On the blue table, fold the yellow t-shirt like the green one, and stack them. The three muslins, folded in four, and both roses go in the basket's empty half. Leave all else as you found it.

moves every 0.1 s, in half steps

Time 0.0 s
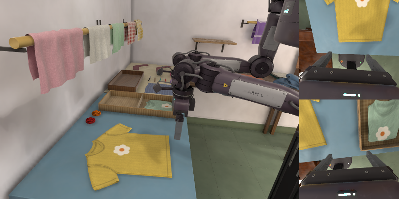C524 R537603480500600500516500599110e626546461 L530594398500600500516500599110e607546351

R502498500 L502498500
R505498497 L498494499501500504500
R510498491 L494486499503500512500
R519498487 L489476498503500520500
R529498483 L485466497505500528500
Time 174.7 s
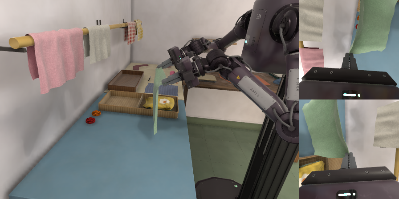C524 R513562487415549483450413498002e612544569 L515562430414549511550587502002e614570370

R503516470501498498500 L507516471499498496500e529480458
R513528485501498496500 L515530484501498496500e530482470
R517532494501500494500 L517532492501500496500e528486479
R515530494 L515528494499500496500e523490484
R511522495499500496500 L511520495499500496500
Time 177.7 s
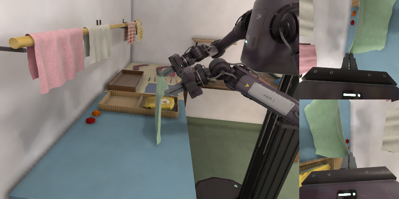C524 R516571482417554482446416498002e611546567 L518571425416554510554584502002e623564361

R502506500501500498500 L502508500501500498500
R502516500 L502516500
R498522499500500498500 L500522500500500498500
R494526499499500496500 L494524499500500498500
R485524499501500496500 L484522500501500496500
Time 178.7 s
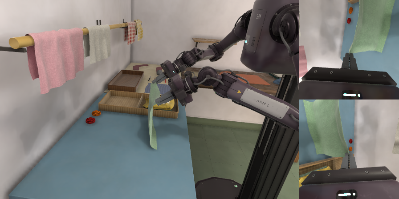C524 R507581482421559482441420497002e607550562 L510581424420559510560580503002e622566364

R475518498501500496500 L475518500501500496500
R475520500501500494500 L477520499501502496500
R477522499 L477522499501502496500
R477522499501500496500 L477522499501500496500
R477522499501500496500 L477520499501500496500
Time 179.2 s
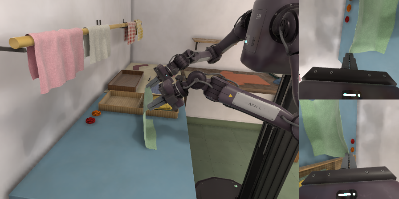C524 R500587481424562483437422497002e603553557 L502587424423563510563578503002e620569370

R477522499499500496500 L477520499499500496500
R477522499499500496500 L477522499499500496500
R477520499501500496500 L477522499501500496500
R477520499501500496500 L477520497501500496500
R477522499501500496500 L477520499501500496500
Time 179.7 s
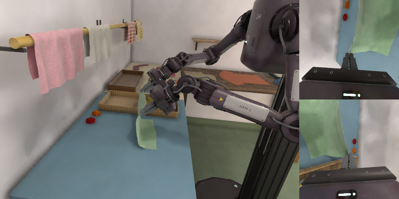C524 R492593481426565483434425497002e598554552 L495593424425566511566575503002e616572376

R477522499501500496500 L477522499501500496500
R477520497499500496500 L477522497499500496500e479508526
R477522499499500496500 L477522497
R477522499499500496500 L477520499501500498500
R477520499 L477520499501500498500
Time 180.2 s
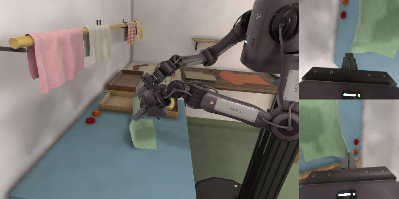C524 R485600481429568483431428497002e594555547 L488600423428568511569572503002e611574382

R477520497501500498500 L475520500500500498500
R477522499501500498500 L477522499500500498500
R477520499500500498500 L477520499501500498500
R477520499499500496500 L477520499501500498500
R477520499 L477520499500500498500
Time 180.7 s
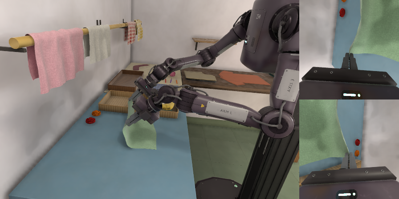C524 R478606480431570483429429497002e589555541 L481606423429570511571571504002e604574385

R477520499501500498500 L477522497499500496500
R477522499501500498500 L477520497
R477522499500500498500 L477520499500500498500
R477520499500500498500 L477522499500500498500
R477520499499500496500 L475520500500500498500
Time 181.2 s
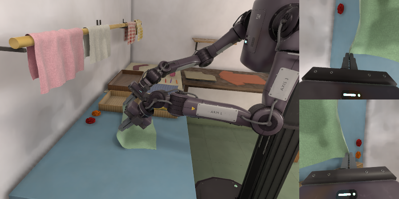C524 R471613480432572483428431497002e583554535 L473613423431572511573569503002e597573387

R477520499 L477520499501500498500
R480518501501500498500 L481518498501500498500
R485514499 L485514499500500498500
R492508500 L490510500
R494504501 L494504499
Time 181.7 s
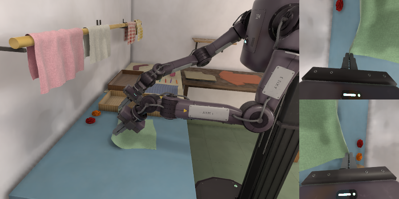C524 R465618480434573483426433496002e579552528 L468618422433573511574567504002e592572390

R499502502500500498500
L500498502
hold
hold
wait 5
R509500504 L508500500
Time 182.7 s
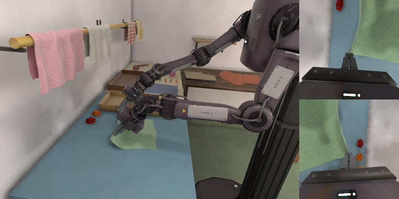C524 R464618480435574483426433496002e578551527 L467619422433573511574567504002e591572390

R517504504 L516504500
R526506504 L523506503
R530508503 L530510503
R530510503 L530510505
R530512505 L530510505
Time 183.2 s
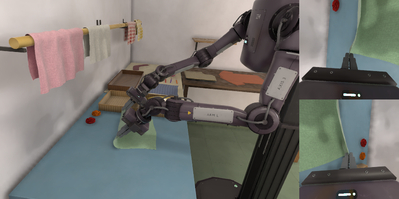C524 R471621481435574483426433496002e582554532 L473621423433573511574567504002e596573388

R532510503 L530510503e521504503
R532510505 L532510503
R532506505 L532508503
R532506505 L532506505
R532506503 L532506503
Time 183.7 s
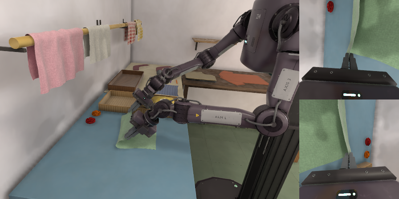C524 R479623482435574483426433496002e588557537 L481624424433573511574567503002e603574387

R532508503 L532506503
R532506503 L532506505
R532506505 L532508503
R532506503 L532506503
R532508503 L532508505
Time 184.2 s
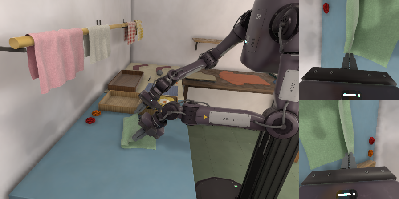C524 R487626483435574483426433496002e594559541 L490626425433573511574567504002e610574384

R532510503500502502500 L530510503
R530512505 L530510503
R530510503500500502500 L530510503500500502500
R530510503 L530510503
R532512503 L532512503
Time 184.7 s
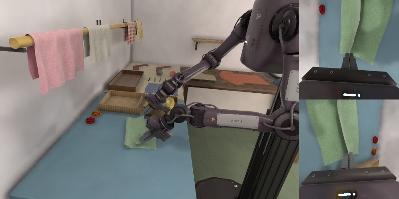C524 R495629483434573484427432497002e600560545 L498629426432573511573568504002e616574382

R530510503499500502500 L530512503499500502500
R530512503 L530512503
R529512501500500502500 L529510501500500502500e521498501
R525508500500500502500 L525508500500500502500
R523508501 L521508501
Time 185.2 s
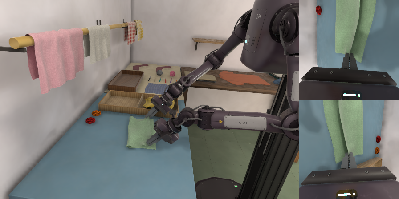C524 R503632484432572484428431497002e605560548 L505632426431572511572569504002e622573381

R516504500 L516506500
R511504502500500502500 L512504499
R506502501
hold
hold
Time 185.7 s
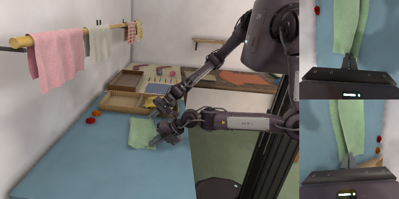C524 R505633484432571483428430497002e606561549 L507634426431572511572569503002e624572380

hold
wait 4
R504500501 L506498499
R507500504500500500510 L507500496500500502507
R505498503500500500507 L505498497
R500494500500500500513 L500494498500500500513
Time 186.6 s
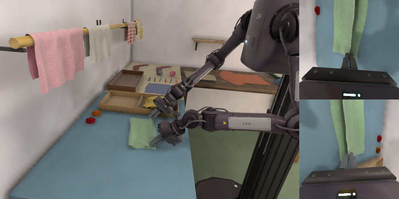C524 R506633485432571484428430497011e607560549 L508633426431571511572570504002e625572380

R496492499 L496492499
R496492499500500500510 L496494499500500500517
R496494499 L496494499
R500494500500500500516 L500492500
R510494500500500498500 L510494500500500498500
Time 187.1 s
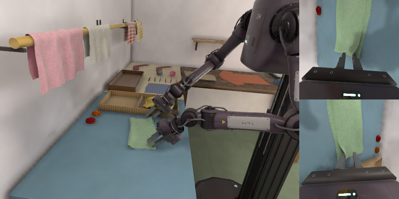C524 R504632485432571484428431497023e606560549 L507632426431571511572569503022e624572380

R523494501 L523496501500500498504
R529494501499500496500 L527494502500500498500
R529494501501500496503 L527494502501500496500
R523492501501500496500 L525492500501500494500
R518488500501500494500 L520488499501500494500
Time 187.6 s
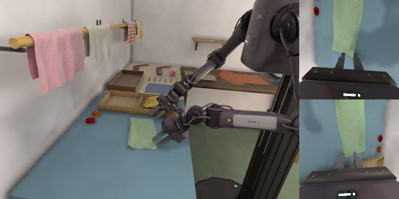C524 R511630485435574484425434497026e609560552 L514630426434574511575566504026e628571378

R514482499500500490500e496494507 L514484499500500490500
R512480497501500487503 L510478498501500487504
R510478498501500487500 L510476500502500489500
R510476498499500488500 L512476499502500489505
R512476497499500488500 L512476497501500487500
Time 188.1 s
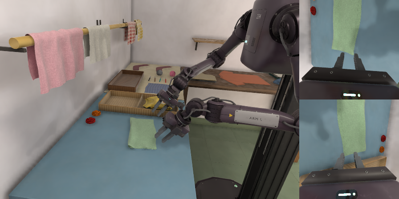C524 R514624484444581484418442497029e609559553 L517624426442581512582558504031e629571378

R512476497501500487500 L512476497499500488500
R510478498502500489500 L508480498500500490500
R508482498500500492503 L506484499500500492500
R506488499501500494500 L506486499501500494500
R504490499501500496500 L506490499501500496500
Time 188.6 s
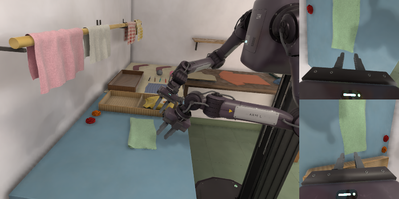C524 R516620484450585484414449496029e608560551 L518620425449585512586551504031e629572382

hold
R502498500500500500503
L502498500
hold
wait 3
Le492500492
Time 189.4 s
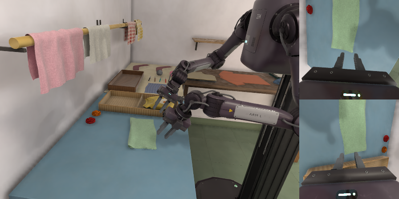C524 R516620484451586484414450496032e607560551 L519620425450586512586550504031e630572383

Le480496468
Le467492450
Le462488445
Le461484448
Le459482450
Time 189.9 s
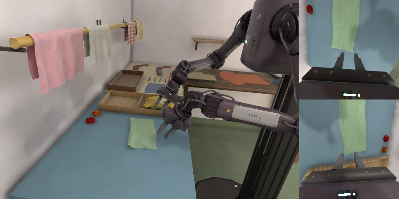C524 R516620484451586485414450496032e607560551 L518620425450586512586550504031e622569370

Le456480453
Le454478456
Le453476458
Le452474462
Le450470465
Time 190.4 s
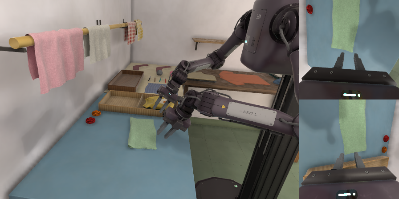C524 R516620484451586485414450496032e607560551 L519620425450586512586550504031e610562356

Le449468467
Le448468471
Le449466475
Le450464479
Le451464483
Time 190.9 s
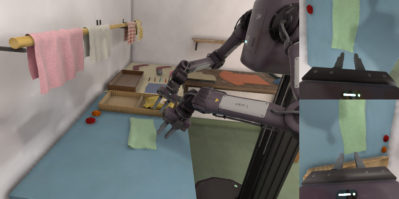C524 R516620484451586485414450496032e607560551 L519620425450586512586550504031e596552347

Le454466487
Le454466490
Le455468494
Le458468496
Le460468497
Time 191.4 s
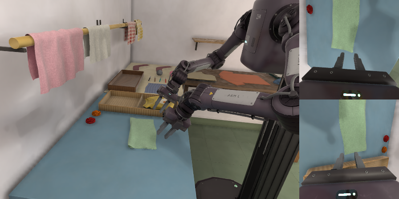C524 R516620484451586485414450496032e607560551 L519620425450586512586550504031e584542344

Le461468501
Le462468503
Le462468505
Le465470507
Le465470508
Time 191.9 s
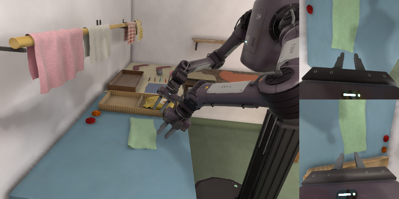C524 R516620484451586485414450496032e607560551 L519620425450586512586550504031e574533344

R507498496500502498500 L501498498500504498500e471472507
R515498484497508497500 L501498494499508496500e485478499
R525498469495514495500 L499500486501516494500
R537498456494520493500 L499500478500524490500
R543498448493526489500 L500498473499528488500
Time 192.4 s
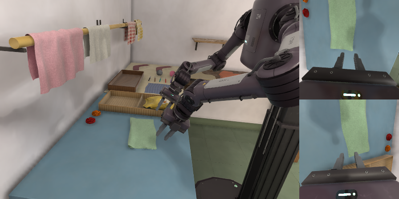C524 R521620478453587487412453507032e609563547 L518620422456588517589546493031e572526342

R546500444493528489500 L498498474501530487500
R546500444493528489500 L497500472501530485500
R544500444493526489500 L498498474499530486500
R545498446493526489500 L498498474499530488500
R546498446493528489500 L500498473501530487500
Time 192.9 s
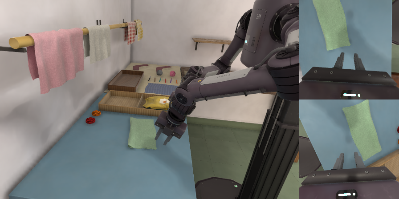C524 R533620462460591492413464533032e612570534 L517620414474593527588535468031e573521339

R548500445493528489500 L499498471501530487500
R546500446493526489500 L499498471499530488500
R545500446493526489500 L501498477497530488500
R539502449492528492500 L507500488497530488500
R532506455492530492500 L514504497495530489500
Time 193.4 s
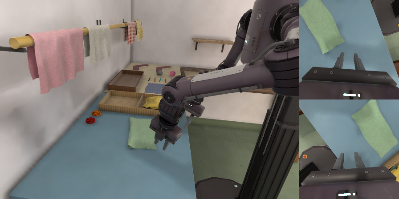C524 R545620447467594496422476557032e614573523 L517620407493595532579524443031e571519341

R527508460490530492500 L520508505492530492500
R526508463490530494500 L524508515490532494500
R524508463490530494500 L527508516488532495500
R524508461490530494500 L524508515488530495500
R524510461490530494500 L526508514490530492500
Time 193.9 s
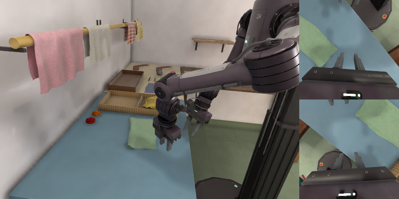C524 R551623435473596496441487579032e613574515 L523623410508597523559514421031e563521347

R524508461490530494500 L524508515490530492500e467500535
R524508461490530494500 L524508513490530494500
R523508466490530494500 L524508513490530494500
R520506471490526494500 L521506511492526494500
R517504475493520496500 L517504510493520496500e478496528
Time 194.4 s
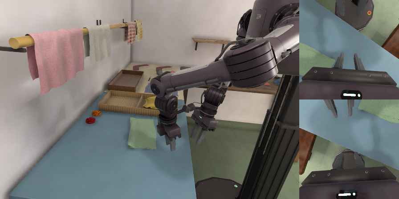C524 R557625425477597494465497594032e614574507 L529625413520597511535503407031e556522356

R512504483495514497500 L512502507495514497500
R509502487498508499500 L509500504498508499500
L505500503498504500500
hold
L502498501500500500500
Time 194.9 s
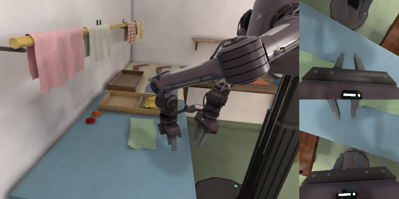C524 R558626422479597494472499596032e614573505 L530626414521597506528500404031e554521359

L502498501
hold
hold
R503500503
L501498504
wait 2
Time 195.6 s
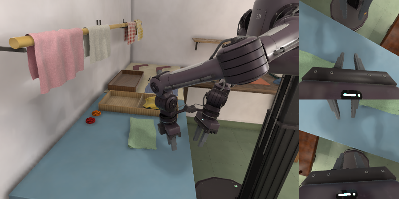C524 R558626423479597494472500596032e614573505 L530626414522597507528500404031e554521359

hold
B502500498
B508501491
B518502481
B529504470
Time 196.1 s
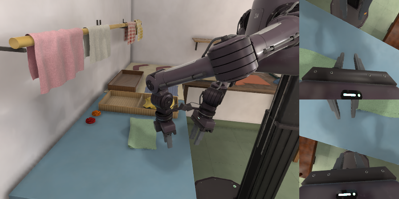C524 R553626426478597495475499597032e612573506 L524625419521598506524501403031e547521362

B538504461
B543504455
L500500502 B546504452
B546504451
B543504454
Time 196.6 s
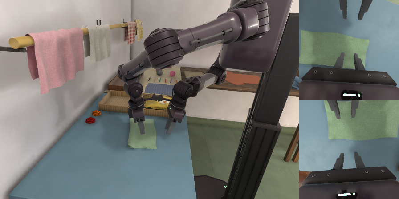C524 R525626445478598499493500600032e598573512 L495626443522597502507500400031e510521382

B537504461
B529504469
B520503480
B509501491
hold
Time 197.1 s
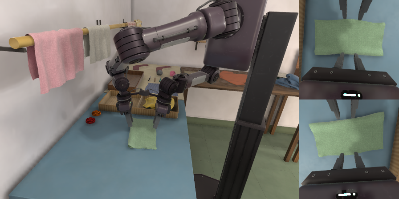C524 R512626455478598501501500600032e591574518 L483626456523597500498500400031e489521396

hold
hold
hold
hold
hold
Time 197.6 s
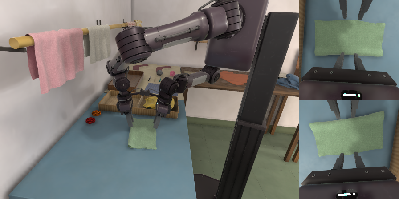C524 R513626455478597501501499600032e591574518 L483626455523597500499500400031e489521397

hold
hold
R502504501 L502504501
R500508502 L504508501
R499514502500498500500 L506514499500498500500
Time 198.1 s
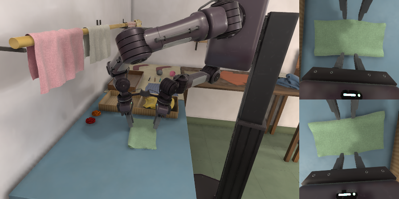C524 R513627455478597501501499600032e591574518 L484627455522597500499500400031e489522397

R499516502 L506516499500496500500
R500518502498498500500 L506518499
R500518502498496500500 L506518501500498500500
R501516504 L506516501
R499512504 L506514501498498500500
